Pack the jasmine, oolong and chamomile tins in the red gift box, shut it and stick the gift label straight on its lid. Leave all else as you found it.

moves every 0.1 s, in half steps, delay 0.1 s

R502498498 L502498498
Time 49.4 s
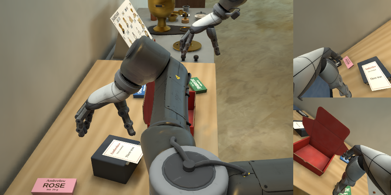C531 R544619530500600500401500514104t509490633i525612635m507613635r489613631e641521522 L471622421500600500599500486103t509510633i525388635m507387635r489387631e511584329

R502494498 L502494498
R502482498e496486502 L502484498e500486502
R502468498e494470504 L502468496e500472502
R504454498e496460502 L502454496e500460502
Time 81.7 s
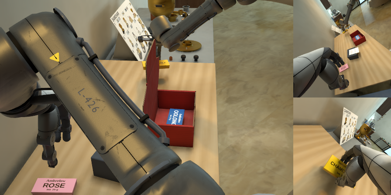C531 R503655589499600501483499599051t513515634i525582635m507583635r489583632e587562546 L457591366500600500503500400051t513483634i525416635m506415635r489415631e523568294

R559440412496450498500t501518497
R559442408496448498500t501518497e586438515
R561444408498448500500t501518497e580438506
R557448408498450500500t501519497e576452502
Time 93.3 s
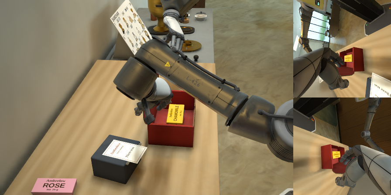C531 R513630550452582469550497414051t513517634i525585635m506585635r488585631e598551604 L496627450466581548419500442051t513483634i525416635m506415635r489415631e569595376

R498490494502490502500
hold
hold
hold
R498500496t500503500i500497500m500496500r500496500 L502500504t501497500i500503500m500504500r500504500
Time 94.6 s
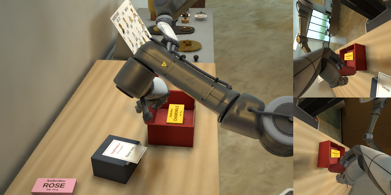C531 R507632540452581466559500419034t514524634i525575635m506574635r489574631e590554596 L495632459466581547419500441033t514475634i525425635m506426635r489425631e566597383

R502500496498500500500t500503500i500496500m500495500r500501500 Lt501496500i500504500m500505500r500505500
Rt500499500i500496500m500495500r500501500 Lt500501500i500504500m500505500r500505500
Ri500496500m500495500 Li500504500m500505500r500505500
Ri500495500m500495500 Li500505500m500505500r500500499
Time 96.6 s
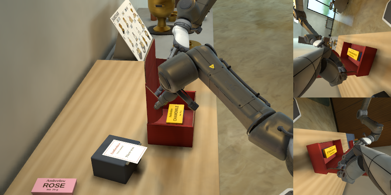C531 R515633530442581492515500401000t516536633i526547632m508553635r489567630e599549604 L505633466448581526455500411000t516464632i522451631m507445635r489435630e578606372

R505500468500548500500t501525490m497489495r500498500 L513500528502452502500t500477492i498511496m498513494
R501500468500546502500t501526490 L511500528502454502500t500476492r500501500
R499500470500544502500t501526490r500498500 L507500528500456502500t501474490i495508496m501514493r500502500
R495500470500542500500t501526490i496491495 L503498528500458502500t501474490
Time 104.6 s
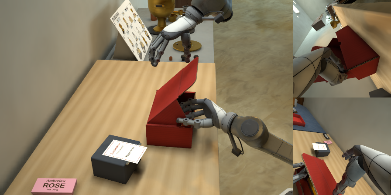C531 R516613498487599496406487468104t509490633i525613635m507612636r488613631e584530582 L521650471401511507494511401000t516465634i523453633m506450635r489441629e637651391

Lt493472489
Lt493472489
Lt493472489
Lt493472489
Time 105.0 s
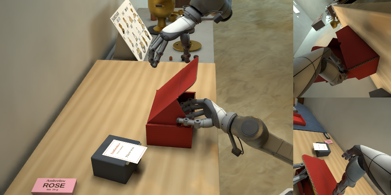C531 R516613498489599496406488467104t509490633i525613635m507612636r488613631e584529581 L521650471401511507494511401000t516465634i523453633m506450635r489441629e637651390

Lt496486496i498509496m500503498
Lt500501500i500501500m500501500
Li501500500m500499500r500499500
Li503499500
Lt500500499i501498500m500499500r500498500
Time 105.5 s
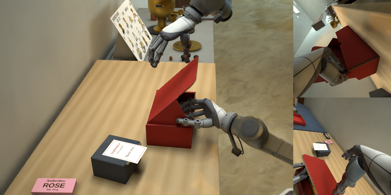C531 R516613498488599496406488467104t509490633i525613635m507612636r488613631e584529581 L521650471401511507494511401001t516468634i523452633m506449636r489440629e637651390

Lm500498500r500498500
Lt499504500i501495500m500494500r500495500
Lt499507500i502484502m500488500r500490501
Lt499509500i501480502m500484500r500487502
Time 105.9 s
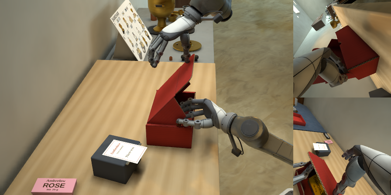C531 R516613498489599496406488467104t509490633i525613635m507612636r488613631e584529581 L521650471401511507494511401007t515470633i524448633m506444635r489436629e637651390

Lt499509500i501481501m500483500r500487501
Lt498509500i500485500m500485500r500487501
Lt498510500i500487500m500487500r500488500
Lt498510500i500488500m500489500r500488500
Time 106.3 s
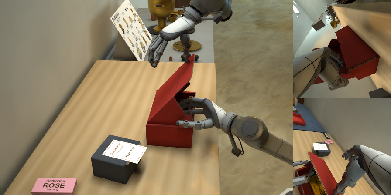C531 R516613498488599496406488467104t509490633i525613635m507612636r488613631e584529581 L521650471401511507494511401037t514480634i525427635m506426635r489421631e637651391

Lt498511500i500489500m500489500r500489500
Lt498511500i500489500m500489500r500489500
Lt498511500i500489500m500489500r500489500
Lt498509500i500490500m500490500r500490500
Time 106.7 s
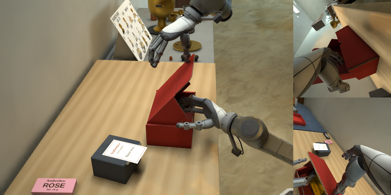C531 R516613498489599496406488467104t509490633i525613635m507612636r488613631e584529581 L521650471401511507494511401069t511495634i525410635m506409635r489404631e637651391

Lt499505500r500495500
Lt500501500r500499500
Lt500498500r500502500
hold
Lt500497500r500503500
L506498500r500502500
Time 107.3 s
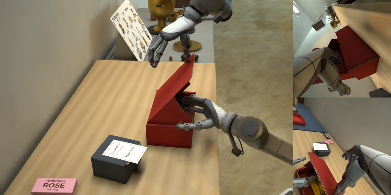C531 R516613498489599496406488467104t509490633i525613635m507612636r488613631e584529581 L521650471401511507494511401082t510500634i525402635m506401635r489399631e637651391

L516496498502498500500t500497500
L526492493506494494500
L538488485512492484500
L539482479519492473500
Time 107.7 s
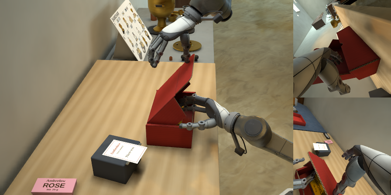C531 R515613498489599496406488467104t509490633i525613635m507612636r488613631e584529581 L523649471401511506495512401080t511498634i525402635m506401635r489401631e641652391

L531480471525492463500
L519478467527492453500
L509478464530492445500
R502500500 L505478462530492439500e444462438
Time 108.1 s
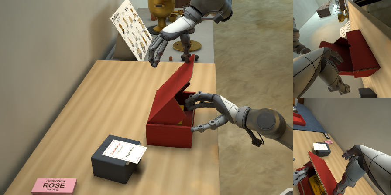C531 R516613498488599496406488467104t509490633i525613635m507612636r488613631e584529581 L531646464408538504508529405079t511497634i525402635m506401635r489401631e641649381

L503478462530492437500
L505476462530494439500
R504498500 L503478460530494439500
R508504496500504500500 L495482464528494443500
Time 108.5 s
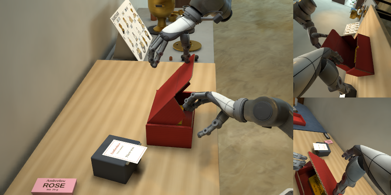C531 R516613498489599496406488467104t509490633i525613635m507612636r488613631e584530581 L532643456433573513530542414079t511497634i525402635m506401635r489401631e630640367

R516514493500512500500 L481484471524496451500
R524524489500520498500 L463488479519500459500
R532534485500528496500 L444492486515502466500
R539548483500532492500e475526465 L426494496511506476500
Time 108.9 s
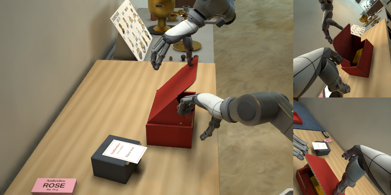C531 R518616497489599497404488475104t509490633i525613635m507612636r488613631e582532579 L529641450464590526548542423079t511497634i525402635m506401635r489401631e618627356

R541556483500534488500e471528453 L408496503506508484500
R538564485500534484500e471534453 L396498513502512490500e399450529
R534572489501534482500t500499499e473542455 L391500523500514496500
R532576493500528484500e477550461 L399504537496518498500
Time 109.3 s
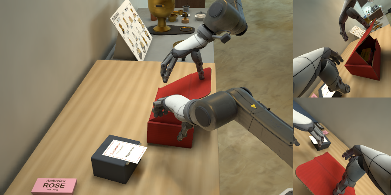C531 R526627493497600499400497499104t509490633i525613635m507612636r488613631e577538571 L510641451479592533549539422079t511497634i525402635m506401635r489401631e598615357

R530572495500520490500e483552471 L412506549492524498500
R526566497500514496500t500500499 L432508564490528496500
R524562497502506504500t500501500 L454510577486532494500
R520552499502502510500t500502500 L475514591484538494500
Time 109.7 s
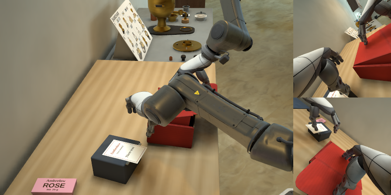C531 R532642491506600499401506515104t509490632i525613635m507612636r488613631e573549565 L492643458487594533539535415079t511497634i525402635m506401635r489401631e577605373

R516540498503500518500t500504501 L495518604480542491500
R514532500505500524500t501505502 L509520608480540491500
R510526500505500528500e497544482 L513522602482534491500
R506520500505498532500e497540478 L517530589488524494500
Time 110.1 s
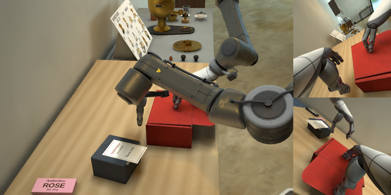C531 R535653491494600502402493517104t509493633i525613635m507613635r488613631e573560563 L488648481503598521510521403079t511497634i525402635m506401635r489401631e561598400

R502522500505498532500t500501500 L520534573492514498500
R500522500505500532500 L520534551496506500500
R496520502505500530500 L519528531498502500500
R492518502505500526500 L518520515
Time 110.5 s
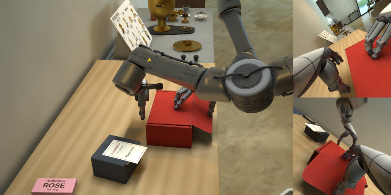C531 R535656491471596505406470516103t509494633i525613635m507613636r488613631e572568559 L492655497509599514498514401079t511497634i525402635m506401635r489401631e558595422

R492516502503500522500e501530480 L516510504
R494512502503500516500 L510504498
R496508502502500508500m500500499 L506500498
R502500502500500498500
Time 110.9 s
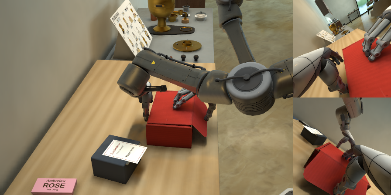C531 R533659491458590507411457515103t509493633i525613635m507613636r488613631e572574555 L494658499509599514498514401079t511497634i525402635m506401635r489401631e559597422

R510490500496500488500
R514478498497500484500
R518470499498500486500
R520466497m500500501e498474508 L504496498
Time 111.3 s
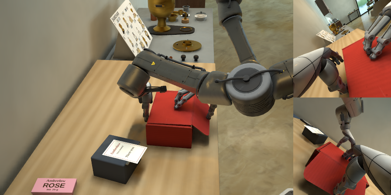C531 R535657491464593506408464516103t509493633i525613635m507613635r488613631e572571558 L494659499509599514498514401079t511497634i525402635m506401635r489401631e559598422

R522462497500500504500e496476498
R526462497502500512500t500498500
R532464495503500518500t499496500
R532472495503500518500
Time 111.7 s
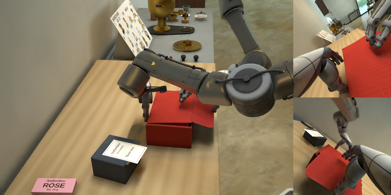C531 R539649490463593506409463515103t509494633i525613635m507613635r488613631e572567558 L494659498509599514498514401079t511497634i525402635m506401635r489401631e559598421

R526482495504500514500
R516490497504500508500
R506496498502500504500
R502498500
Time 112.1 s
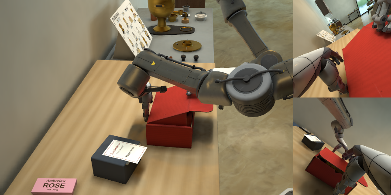C531 R544645489454588508413453514104t509490633i525613635m507613636r488613631e571569555 L494659499509599514498514401079t511497634i525402635m506401635r489401631e559598421

hold
hold
hold
R496498502498502494500
R490496506498502488500e500474516
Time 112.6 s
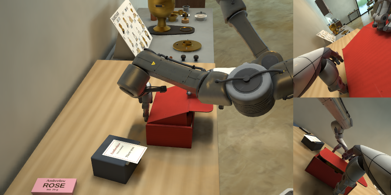C531 R544645489454588508413453514104t509490633i525613635m507613636r488613631e571569555 L494659499509599514498514401079t511497634i525402635m506401635r489401631e559598421

R480494509497500478500e503462530
R474492511495500470500e507456540 L504496498
R470492511495500476500e507464534
R470492509496500490500e503478516
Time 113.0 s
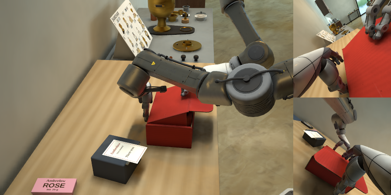C531 R540644491468594506407467516104t509490633i525613635m507613636r488613631e572562560 L494658498509599514498514401079t511497634i525402635m506401635r489401631e559597421

R472494507500500504500
R472496507503500516500
R472500505503500520500 L504496500
R472502505503500520500t501505502
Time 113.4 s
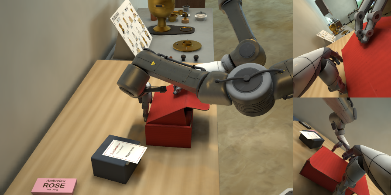C531 R533643493466594506407465516104t508485631i525613635m507613636r488613631e572560562 L494658498509599514498514401079t511497634i525402635m506401635r489401631e559597421

R470506507502500516500t501507502e498516490
R468508507502502512500t501508503e498510492
R470506505t501509503e498502494 Li500499501
R474506505500500500500t501508503
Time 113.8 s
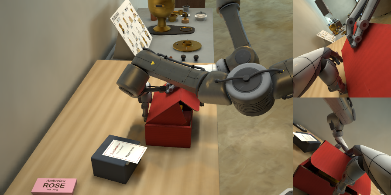C531 R527644494458590507411457516104t508487632i525613635m507613636r488613631e572562560 L494658498509599514498514401079t511497634i525402635m506401635r489401631e559597421

R480504503 Lt500499500
R486500504498500498500
R494500502 Lt500498501
R500498500500500500500t500502501
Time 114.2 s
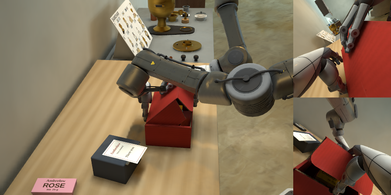C531 R522646495459591507410458516104t509492634i525613635m507613636r488613631e572562561 L494658498509599514498514401080t511497634i524401636m506401635r489401631e559597421

Li501500499
Rt500502500 Lt500494500m500502500
R500500500500500500500t500501500i500496501m500498500r500499500 Lt501484500i500506501m500505500
Rt500499500i500492501m500495500r500495500 Lt501473498i499512501m500508499
R498498498500500498500i500490501m500492500r500492500 Lt501481499m500505500
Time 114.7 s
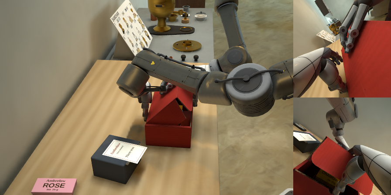C531 R522646495459591507410459516104t509490633i525612635m507612636r488613631e572562561 L494658498509599514498514401074t511493634i525402635m506403635r489401631e559597421

R496496498500500496500i500490500m500490500r500490500 Lt499495500i500505500m500499500
R494496498498498494500i500502500m500489500r500490500 Lt497508500i501498499
R492496498498498490500t500509503i500498501m500501500r500496500 Lt497511500i501495499m500496500
R492498500498500486500t501524505i500492501m500499500 Lt497511500i500494500m500497500
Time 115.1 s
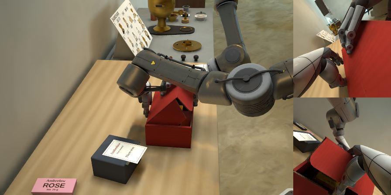C531 R521645495462592506409461515102t508486632i525604635m506603635r488602631e572561561 L494658498509599514498514401054t514479634i524411636m506406635r489401631e559597421

R490500500498500484500t501536505i499482501m500495500r501497500 Lt498509500i500495500
R492502500497500484500t500533503i499480501m500490500r500494501 Lt498507500i500496500m500498500
R496506500496500486500t499526501i499477501m500487500r500492501e502488504 Lt499506500
R498510500496500486500t497518499i499479500m500488500r500492500 Lt499505500
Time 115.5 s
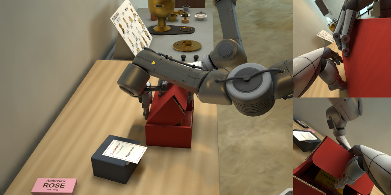C531 R519644495470595505406470516076t512509637i524601636m506602635r489601631e572558562 L494658499509599514498514401069t512489634i524405636m506403635r489401631e559597421

R500514500t496516498i500481500r500493500 Lt499504500i500499500
R498510500t495512496i500483498m500495499 Lt499506499i500498500m500499500
R500506500t495512495i500483497m500494499r500496500 Lt499506499
R500506500502498500500t498525491i499470493m500478498r500496500 L502496498
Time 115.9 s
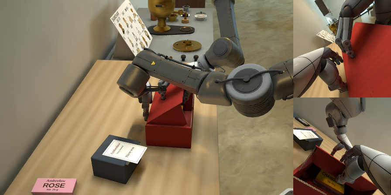C531 R518646495475597504405475516050t514522636i524586636m506590635r489592632e572557562 L494658498509599514498514401075t511494634i525403636m507402635r489401631e559598421

R502506500502498504500t497525492m500480498r500496499 L496484486
R504508500502500506500t496520493r500495499 L491468472502498500500t500499500
R506512498502500506500t493509497i499487497m500491498 L486456452502494502500
R506516498502500506500t491499500i499492499m500494499r500498500 L482450431502488502500e498484434
